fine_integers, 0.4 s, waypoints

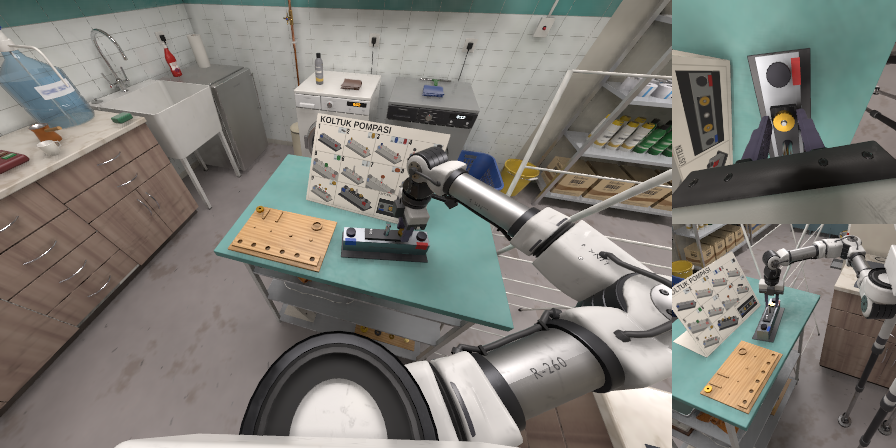R 662 -183 962, 0 0 -100, -100 -7 0, 36. Camera 248 2 1461, 66 1 -75, 2 -100 0
66188,-18303,96238,-22926,21456,-32,3555

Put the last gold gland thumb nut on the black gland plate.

66276,-17992,98499,-23114,21256,-22,3353
